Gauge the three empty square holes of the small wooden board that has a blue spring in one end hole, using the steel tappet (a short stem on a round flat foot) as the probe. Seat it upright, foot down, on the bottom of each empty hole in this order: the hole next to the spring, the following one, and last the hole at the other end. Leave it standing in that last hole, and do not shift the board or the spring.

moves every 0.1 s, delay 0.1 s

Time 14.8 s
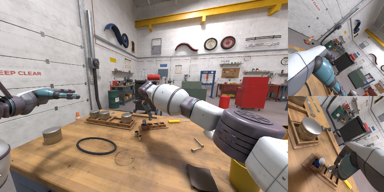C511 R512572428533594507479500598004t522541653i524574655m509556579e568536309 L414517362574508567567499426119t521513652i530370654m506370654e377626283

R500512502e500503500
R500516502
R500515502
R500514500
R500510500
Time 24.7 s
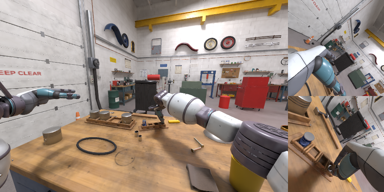C511 R537586434533594507479500598004t522540653i524574655m509556579e582545306 L414517362574508567567499426119t521513652i530370654m506370654e377625283

Ri501489496
Rt501506498i500494498
R500499500t500499500i501500500
R500497500i501500500
R499495500i500501500
R499489500t500499500
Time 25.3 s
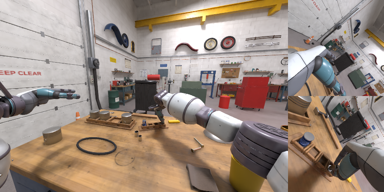C511 R537585434533594507478500598007t522539653i525575655m509556579e581544306 L414517362574508567567499426119t521513652i530370654m506370654e377625283

R500481499i499502500
R500470498t500495500i499505500m500500501
R500463494t500496500m500498505
R500461486i500504500m500499504e509479496
R501464477i500502500m500499509e519480492
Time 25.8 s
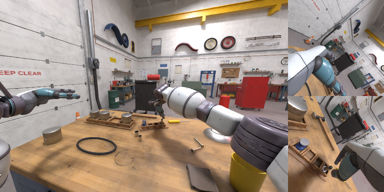C511 R537573433533594507478500598012t522535653i523580655m509555581e581539305 L414517362574508567567499426119t521513652i530370654m506370654e377625283

R502469474m500501506
R502476475m500500504
R501482479m500500503
R500488484m500500503
R500494491
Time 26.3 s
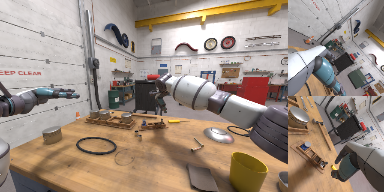C511 R537558421533594508478500598013t522534653i523582655m509554589e591531301 L414517362574508567567499426119t521513652i530370654m506370654e376625284

R500498497m500500503
Rm500500502
hold
hold
R500500500
